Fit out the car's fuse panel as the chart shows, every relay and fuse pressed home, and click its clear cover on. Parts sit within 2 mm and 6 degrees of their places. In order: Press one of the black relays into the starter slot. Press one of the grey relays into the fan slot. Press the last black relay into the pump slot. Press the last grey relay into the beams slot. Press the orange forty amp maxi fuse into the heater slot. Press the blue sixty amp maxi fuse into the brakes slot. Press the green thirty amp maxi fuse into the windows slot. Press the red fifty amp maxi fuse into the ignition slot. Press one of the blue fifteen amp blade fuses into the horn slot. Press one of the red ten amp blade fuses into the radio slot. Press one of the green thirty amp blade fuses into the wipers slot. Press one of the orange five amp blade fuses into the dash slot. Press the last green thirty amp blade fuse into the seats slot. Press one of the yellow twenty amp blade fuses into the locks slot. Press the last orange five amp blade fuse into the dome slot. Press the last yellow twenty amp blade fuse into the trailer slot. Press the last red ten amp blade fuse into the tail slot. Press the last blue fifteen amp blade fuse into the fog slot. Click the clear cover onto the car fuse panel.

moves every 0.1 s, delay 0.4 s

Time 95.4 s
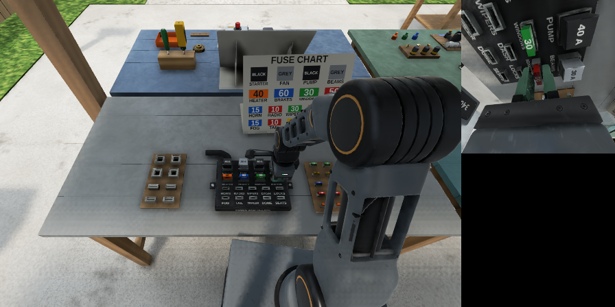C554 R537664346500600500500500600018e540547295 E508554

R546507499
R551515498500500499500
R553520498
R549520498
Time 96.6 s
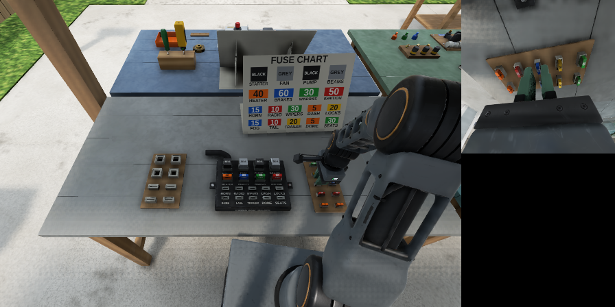C554 R574669344500600500500500600013e557550298 E508554

hold
R499504500
R498507501
R498508501
R500507500
R500507500
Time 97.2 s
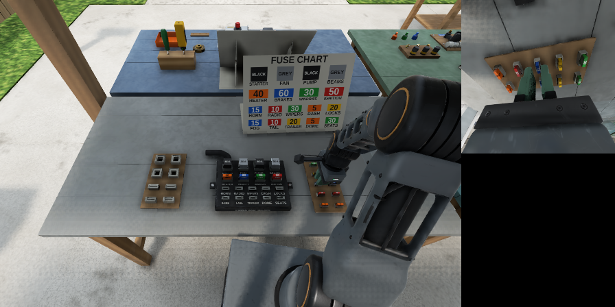C554 R574669344500600500500500600013e557550298 E508554

R500505500
R500503500
hold
hold
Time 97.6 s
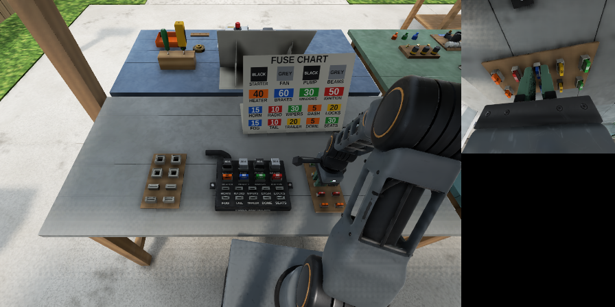C554 R574673345500600500500500600013e558552300 E508554

R500500500500500500486
hold
hold
hold
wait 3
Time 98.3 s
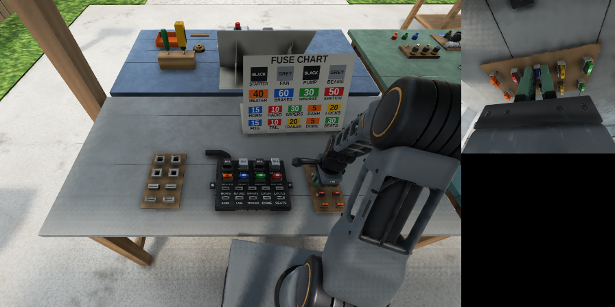C554 R574674345500600500500500600013e558552301 E508554

hold
R500495500
R499489500
R495481499
